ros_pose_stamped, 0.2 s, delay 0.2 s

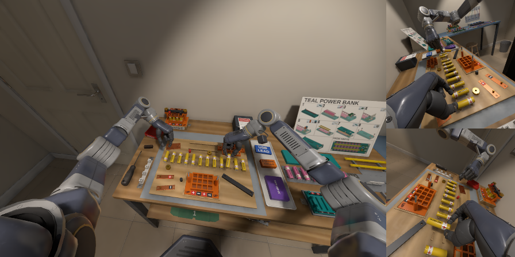R 497 -116 939, -21 1 -98, 17 98 -2, 4, tips 15 33 124, 16 60 125, 6 44 66, -9 41 58, -21 40 53. L 527 207 923, -42 -9 -90, -1 100 -9, 10, tips 15 -29 124, 15 -64 125, 6 -44 74, -10 -40 66, -22 -39 60. Base. Camera 117 10 1458, 71 9 -69, 13 -99 0
right_pose: {position: {x: 0.4975, y: -0.1160, z: 0.9395}, orientation: {x: -0.087, y: -0.991, z: 0.002, w: 0.107}}
right_gripper: {position: 0.0043}
right_thumb: {thumb_x: 0.0149, thumb_y: 0.0327, thumb_z: 0.1241}
right_index: {index_x: 0.0156, index_y: 0.0596, index_z: 0.1251}
right_middle: {middle_x: 0.0063, middle_y: 0.0444, middle_z: 0.0656}
right_ring: {ring_x: -0.0095, ring_y: 0.0406, ring_z: 0.0579}
right_little: {little_x: -0.0213, little_y: 0.0404, little_z: 0.0528}
left_pose: {position: {x: 0.5268, y: 0.2067, z: 0.9227}, orientation: {x: -0.004, y: -0.975, z: 0.045, w: 0.216}}
left_gripper: {position: 0.0097}
left_thumb: {thumb_x: 0.0152, thumb_y: -0.0292, thumb_z: 0.1242}
left_index: {index_x: 0.0152, index_y: -0.0643, index_z: 0.1251}
left_middle: {middle_x: 0.0063, middle_y: -0.0436, middle_z: 0.0743}
left_ring: {ring_x: -0.0098, ring_y: -0.0400, ring_z: 0.0658}
left_little: {little_x: -0.0216, little_y: -0.0391, little_z: 0.0595}
base: {forward: 0.0000, left: 0.0000, turn_left: 0.000}

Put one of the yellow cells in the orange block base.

right_pose: {position: {x: 0.4625, y: -0.0916, z: 0.9706}, orientation: {x: -0.213, y: -0.976, z: 0.029, w: -0.044}}
right_gripper: {position: 0.0000}
right_thumb: {thumb_x: 0.0170, thumb_y: 0.0498, thumb_z: 0.1186}
right_index: {index_x: 0.0182, index_y: 0.0436, index_z: 0.1192}
right_middle: {middle_x: 0.0063, middle_y: 0.0443, middle_z: 0.0640}
right_ring: {ring_x: -0.0100, ring_y: 0.0415, ring_z: 0.0567}
right_little: {little_x: -0.0212, little_y: 0.0412, little_z: 0.0512}
left_pose: {position: {x: 0.5269, y: 0.2068, z: 0.9226}, orientation: {x: -0.004, y: -0.975, z: 0.045, w: 0.216}}
left_gripper: {position: 0.0100}
left_thumb: {thumb_x: 0.0154, thumb_y: -0.0291, thumb_z: 0.1243}
left_index: {index_x: 0.0150, index_y: -0.0649, index_z: 0.1252}
left_middle: {middle_x: 0.0062, middle_y: -0.0435, middle_z: 0.0748}
left_ring: {ring_x: -0.0099, ring_y: -0.0400, ring_z: 0.0659}
left_little: {little_x: -0.0214, little_y: -0.0391, little_z: 0.0596}
base: {forward: -0.0002, left: 0.0000, turn_left: 0.000}
